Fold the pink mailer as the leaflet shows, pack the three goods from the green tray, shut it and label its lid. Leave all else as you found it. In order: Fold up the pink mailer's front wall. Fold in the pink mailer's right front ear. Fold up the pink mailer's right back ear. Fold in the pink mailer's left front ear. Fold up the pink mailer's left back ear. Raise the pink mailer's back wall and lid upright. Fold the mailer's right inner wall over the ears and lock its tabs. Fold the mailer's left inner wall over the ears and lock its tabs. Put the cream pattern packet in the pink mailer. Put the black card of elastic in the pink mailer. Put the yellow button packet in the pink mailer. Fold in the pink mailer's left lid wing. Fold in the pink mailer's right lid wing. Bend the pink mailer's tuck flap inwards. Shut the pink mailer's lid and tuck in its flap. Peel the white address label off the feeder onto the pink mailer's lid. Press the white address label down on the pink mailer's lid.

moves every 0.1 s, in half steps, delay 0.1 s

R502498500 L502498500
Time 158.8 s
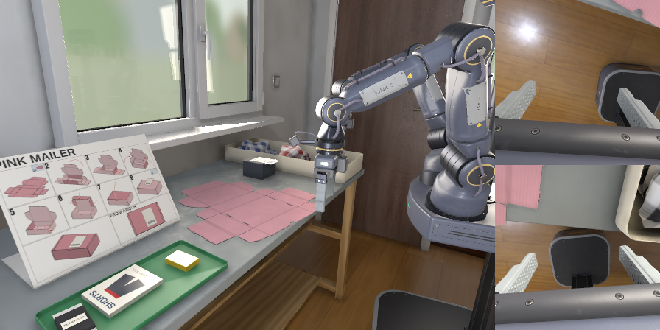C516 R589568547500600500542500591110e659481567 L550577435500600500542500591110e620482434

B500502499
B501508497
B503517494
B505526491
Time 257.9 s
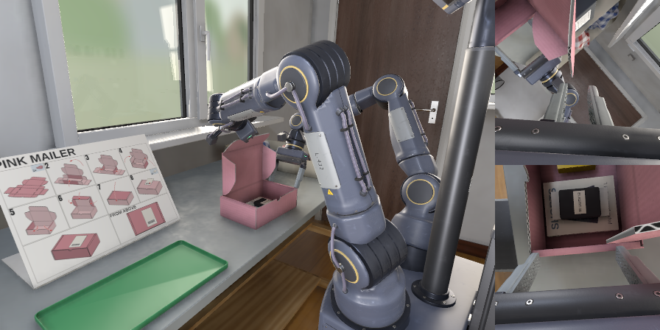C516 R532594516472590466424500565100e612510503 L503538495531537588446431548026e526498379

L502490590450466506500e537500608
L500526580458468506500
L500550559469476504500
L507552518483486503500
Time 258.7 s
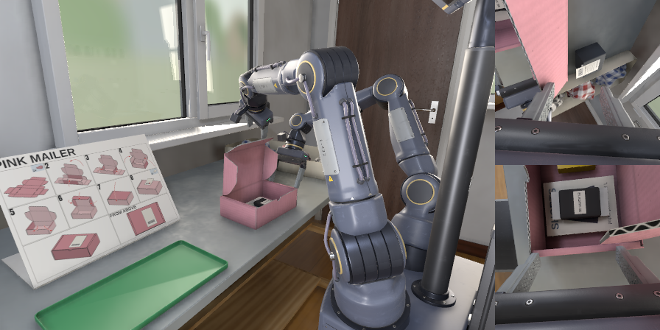C516 R532594516471590466424500565100e612510503 L509545511505571570434449556060e537497398

L555584450
L540588463
L530590471
L518582483
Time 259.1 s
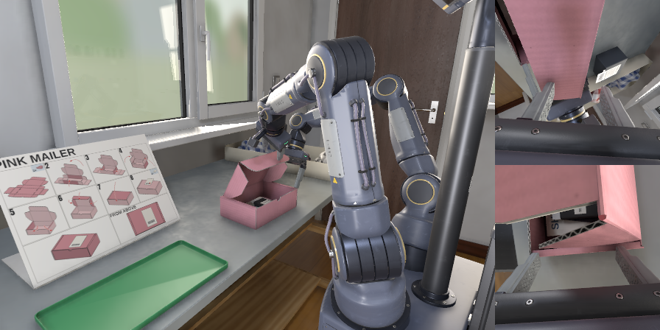C516 R532594516471590466424500565100e612510503 L521561501506570571434449556060e538495388

L508568491498500500500
L501554496
L496542499
L496536501
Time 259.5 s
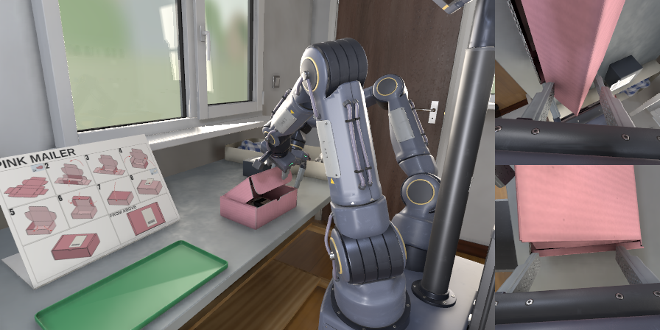C516 R532594516471590466424500565100e612510503 L524576498506571570434450556060e536496390

L496534501
L500534498
L503532495496500499500
L498524500483500482500
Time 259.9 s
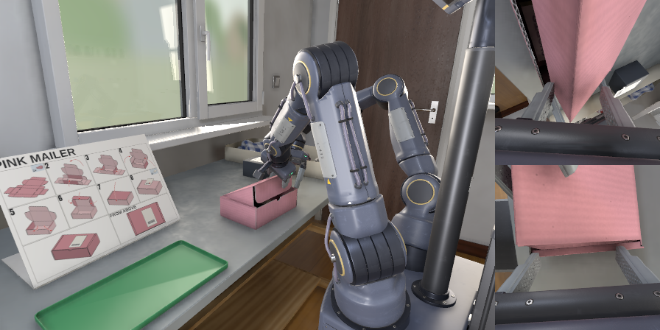C516 R532594516471590466424500565100e612510503 L525583497506571570434451556060e533497393

L497514504470500465516
L505510495471498463500
L520514484473500470519
L522518482478500475500
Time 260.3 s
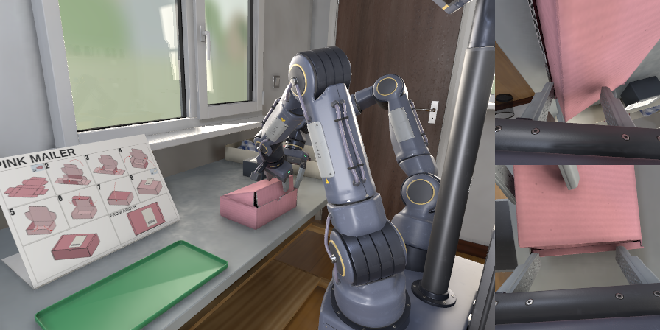C516 R532594516471590466424500565100e612510503 L526587497520579558427473562061e532499399

L517518487482500480500
L507518493487500485500
L503518496492500490500
L503518496
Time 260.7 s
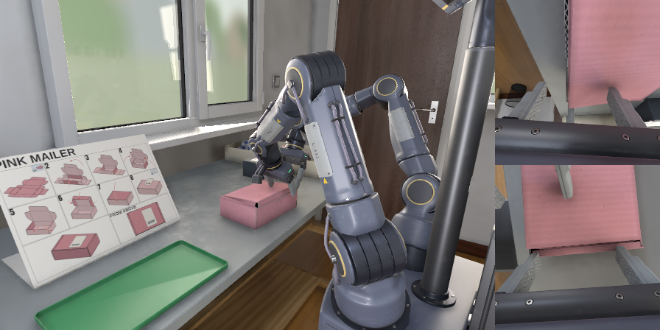C516 R532594516471590466424500565100e612510503 L529590494532582548424492564080e531500403

L502516498498500498500
L502512498
hold
hold
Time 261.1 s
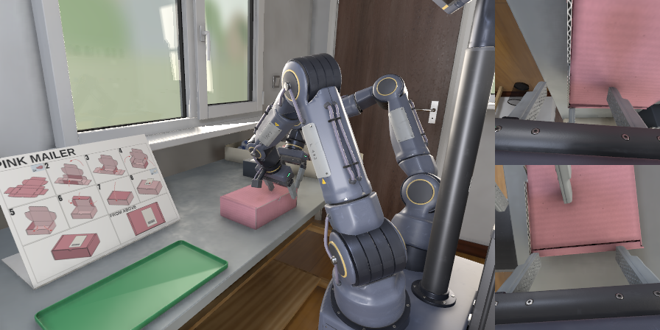C516 R532594516471590466424500565100e612510503 L529593493533582547424494565080e530501404

R502502500 L500494500
R501478504506500499460 L496480497
R502452533518502504460 L479464494494500501500
R505438568530502512460 L460456486487500505460
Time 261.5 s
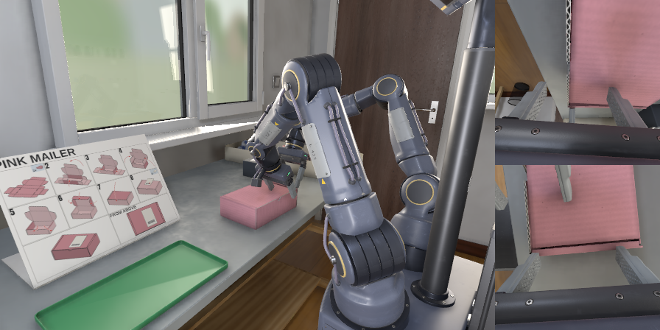C516 R532592517472590467424500565100e613510502 L529592494533582546424494565080e530501404

R507452597538504516460 L433460476482500509460
R505468615542504517460 L411466468477500512460
R503480619540504516500 L400480459475500511500
R503484619539504518500 L399492455475500511460
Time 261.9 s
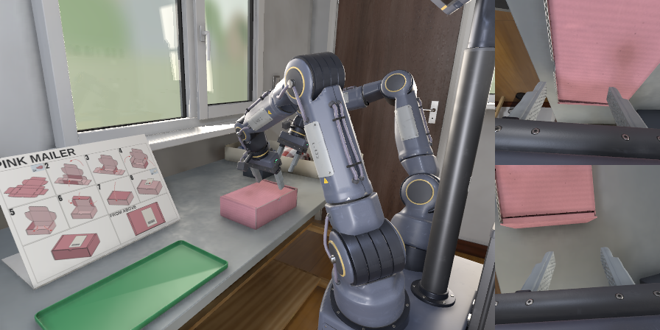C516 R532582536462592491427476564060e618507499 L516583489529589536424498565078e531500403

R504486621541506519500 L398500451477500512460
R505490619541506519500 L402502452477500512460
R505506619541506519500 L413502458479498512460
R504524613539506518500 L433502468484500509500
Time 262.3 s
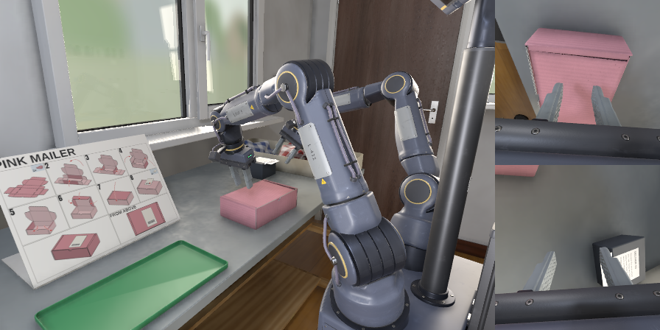C516 R533579561451585518434450555050e620508502 L494582479521596520424504565030e527503408

R504532593534504515500 L465500483491500504500
R504532570528504512500 L487498491
R503518535515502507500
R502506511
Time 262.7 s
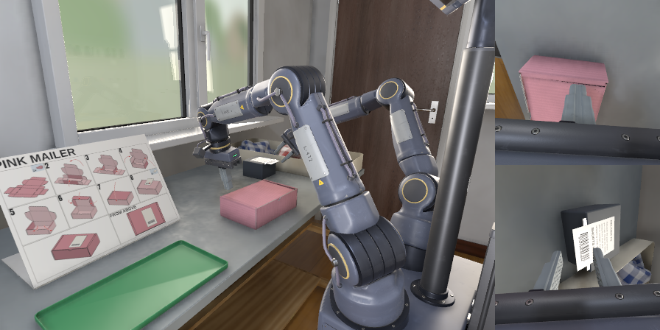C516 R533585582443572539441431543040e620513508 L485582475518598512423506564000e525505410

R500500500502500500500
hold
R501500496
hold
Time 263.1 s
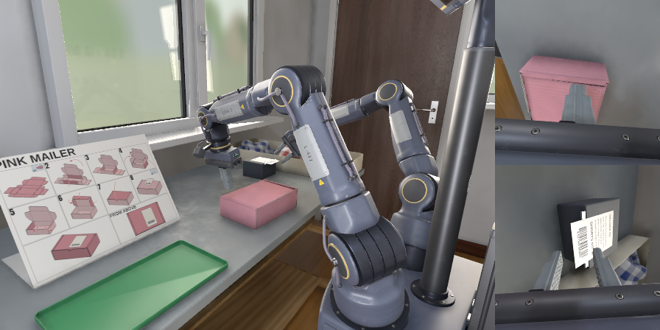C516 R534586583443571541442429541040e620514509 L485582475518598512423506564000e525505410

L500500498
R499498496
L501500496
hold
L500500498
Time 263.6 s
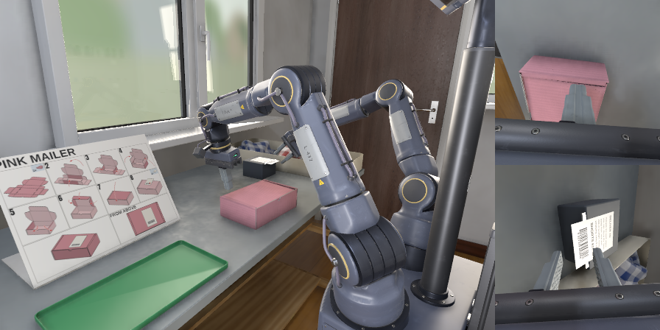C516 R533586583443571541442429541040e619514509 L485582475518598512423506564000e525505410

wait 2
R493504503
R486510509
R481514513500498500500
R483514513
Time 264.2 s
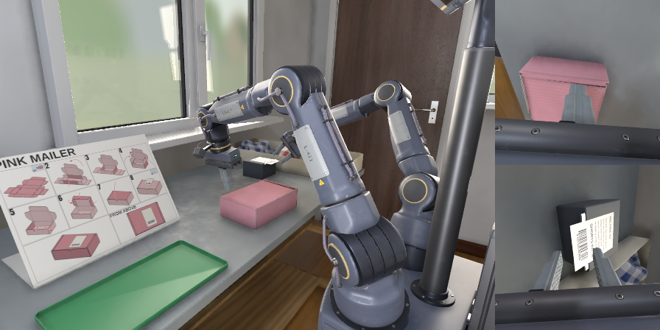C516 R532588584443571541442429541040e618515510 L485583475518598512423506564000e525505410

R481522513
R479526514
R482514511
R488494508500500500492
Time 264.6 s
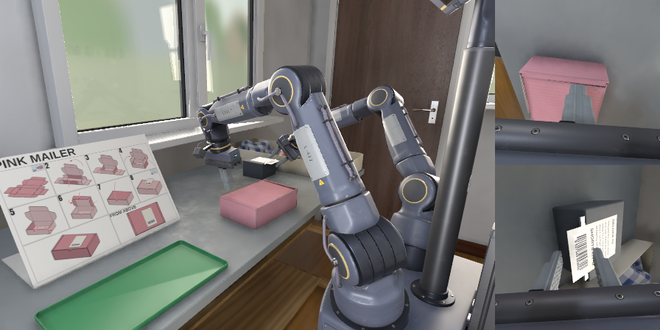C516 R528592587442571540442429541040e614520514 L485583475517598512423506564000e525505410

R493482503
R498482500500500500480
R500482498
R500484498502500502475
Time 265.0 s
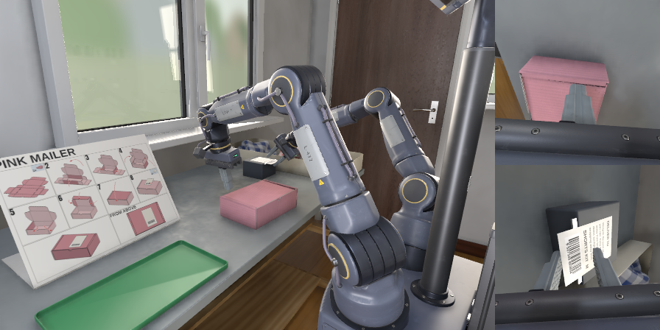C516 R526591588442571540442430541035e613520514 L485583475518598512423506564000e525505410

R495488503
R496496501500500500496
hold
R502496498
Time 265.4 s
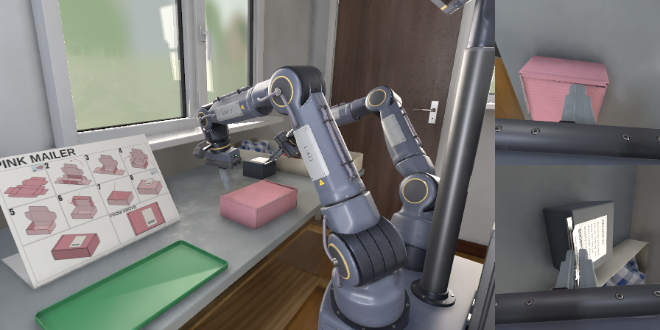C516 R526588588442571540442429541003e613520514 L485583475518598512423506564000e525505410

R504496499500500500495
hold
hold
hold
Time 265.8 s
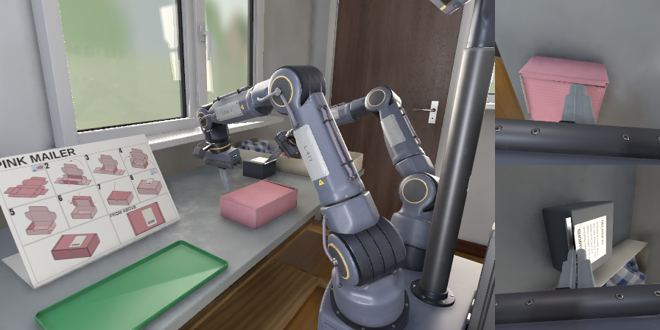C516 R526588589442571540442430541000e613520514 L485583475518598512423506564000e525505410

hold
R496478501
R491452502
R484410497
R482394480e488470467
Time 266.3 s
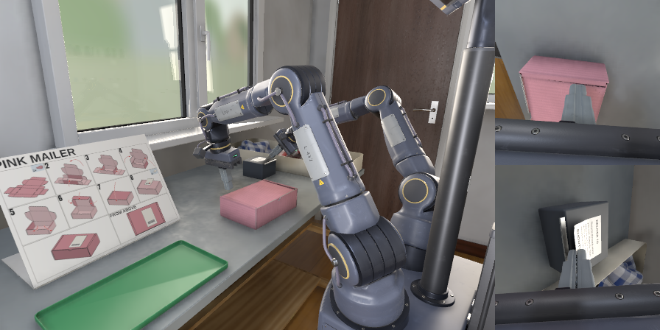C516 R525584589442571540442430541000e613519513 L485583475518598512423506564000e525505410

R486410438
R493446394
R498476369502502500500
R498492367502504500500
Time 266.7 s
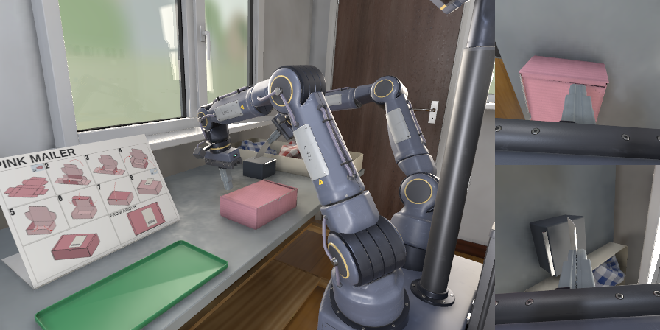C516 R522567577442571540442430541000e614509502 L485583475518598512423506564000e525505410

R498498367500504500500
R498500367498504500500
R499498363498504500500
R500498369
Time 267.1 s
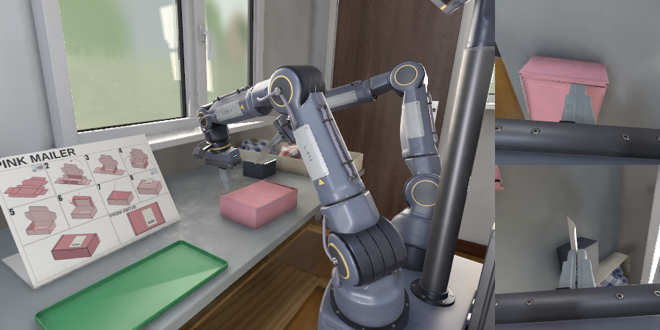C516 R522566549443570542444429542000e620500486 L485583475518598512423506564000e525505410

R499498365500504500500
R495500364
R484506368498504500500
R472512376498506500500
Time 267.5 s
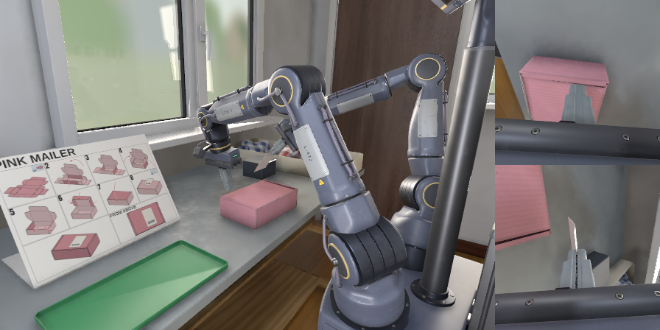C516 R522566521444570544444429543000e625496476 L485583475518598512423506564000e524505410

R463520399
R462522425500502500500
R475514460
hold
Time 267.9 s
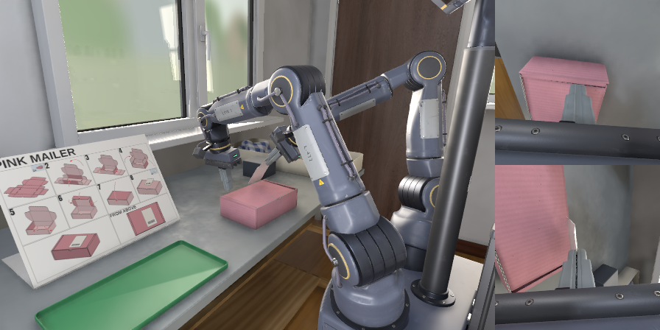C516 R515570500446571545446429545000e618495470 L485583475518598512423506564000e524505410

R500498498
hold
hold
hold
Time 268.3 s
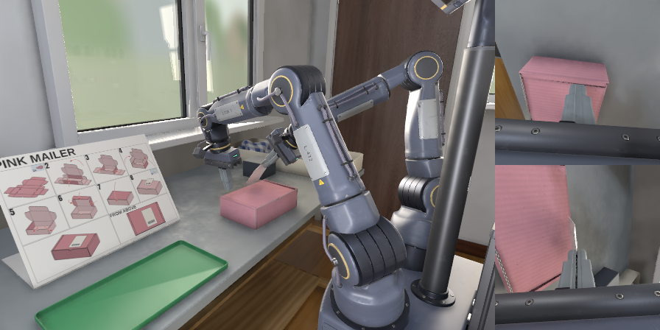C516 R513570498446571545446429545000e616495469 L485583475518598513423506564000e525505410

hold
R502498500
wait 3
R504512499
R507524497
R512530490
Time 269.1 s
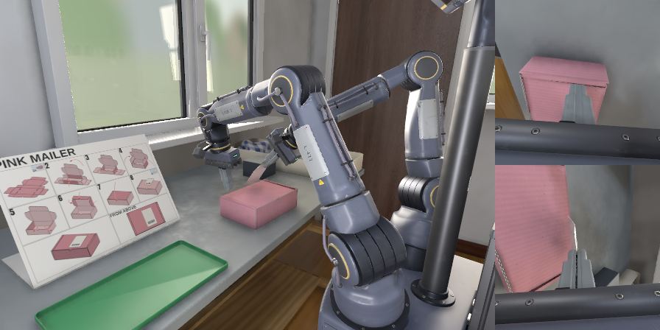C516 R514571498446571545446429545000e616495469 L485583475518598513423506564000e524505410

R520530484
R522530482 L502498498
R520532484
R515534485
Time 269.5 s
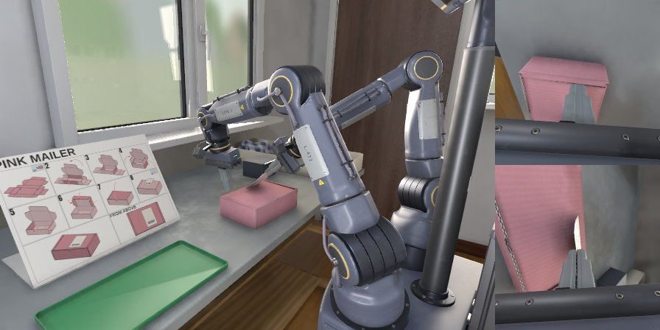C516 R517578496446571545446429545000e615495468 L485583475518598512423506564000e525505410

R515532489 L504500503
R510528492 L515500517502500500500
R507524495 L529500537504500499500
R505522497 L542502555505500495500
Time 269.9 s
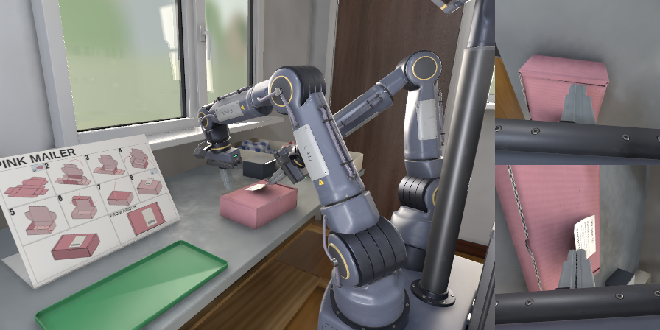C516 R519585494446571545446429545000e613495466 L486583476518598513423505564000e525505411

R504516499 L551502570506500493500
R502512498 L556502575507500495500
R502508498 L556502575507500495500
L557506573507500493500
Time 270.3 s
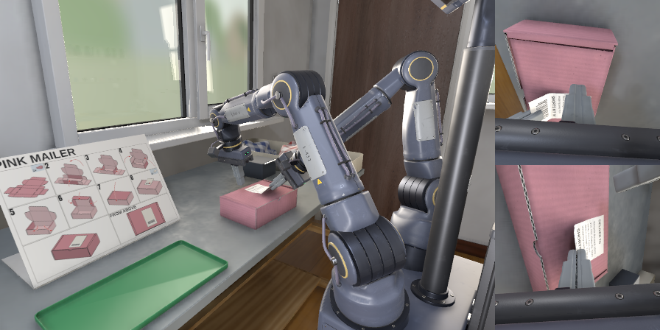C516 R520588494446571545446429545000e610495465 L496583490521596517424505564000e527508418

L553510570507500493500
L540522553507498495500
L523534529507498497500
L510536512
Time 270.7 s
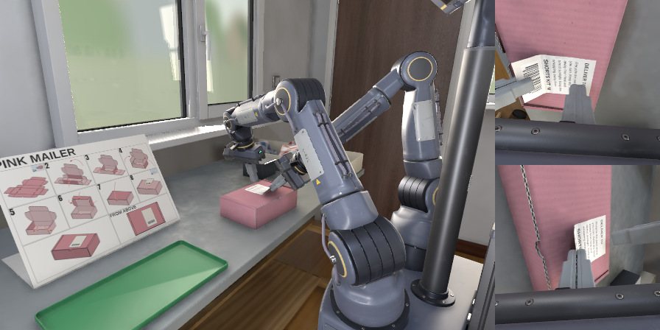C516 R520589493446571545446429545000e610495465 L506586504525594521424506564000e528512425

L504530503
L500520498
R500498498500500500516 L501516496
hold
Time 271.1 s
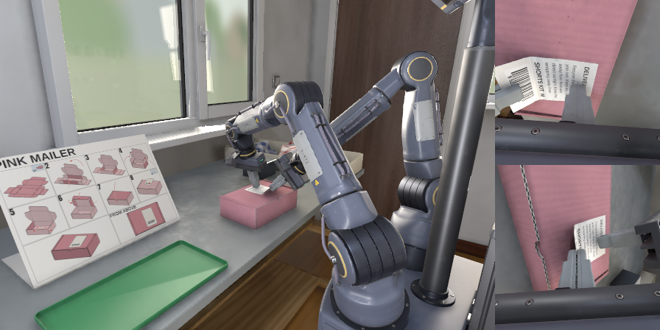C516 R520589493446571545446429545000e610495465 L508592506525594523423505564000e528513427

hold
hold
hold
hold
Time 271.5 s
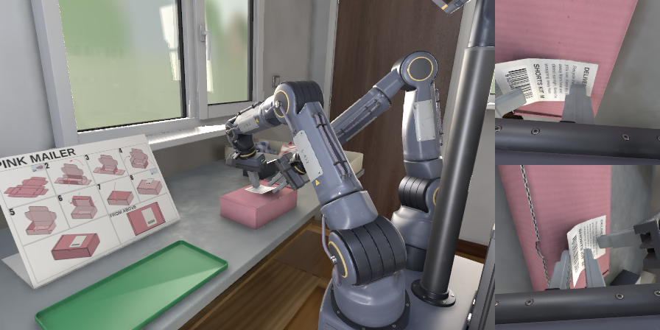C516 R520589493446571545446429545016e610495465 L508592506525594524423504564000e528513427

R510500492
R520498482
R530496473
R539496477
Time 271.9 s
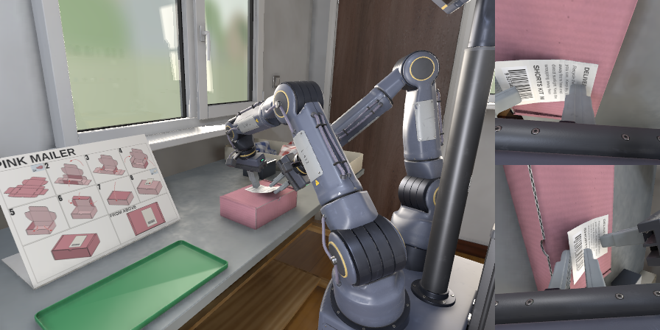C516 R522589492446571545446429545016e611495465 L508592506525594524423504564000e528513427

R569486502493502493500
R596476532487502483540
R602470559482500480540
R599468577482500478540 L500512498498500500528
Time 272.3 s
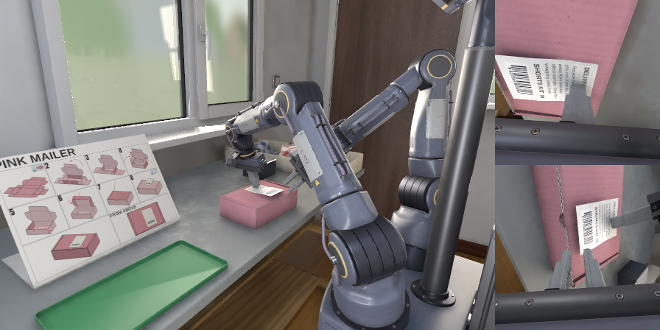C516 R535586492450575543442434548016e626494470 L508592506525594524423504564000e528513427

R591466586482500478540 L501500496
R583468586484500480540 L506484493
R572470576485500483540 L523474478503500505500
R556476556491500486540 L540472463506500509500
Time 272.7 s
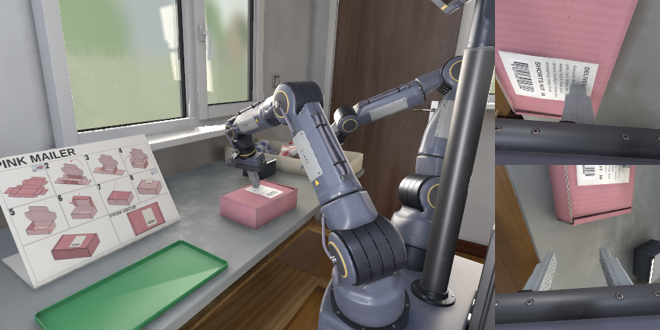C516 R554580509462587531433451556065e647498474 L508591506526594523423505564003e528513426

R533486531495500493531 L550488455
R512496511498502498500 L545508458502500502500
L528522473
L513524486
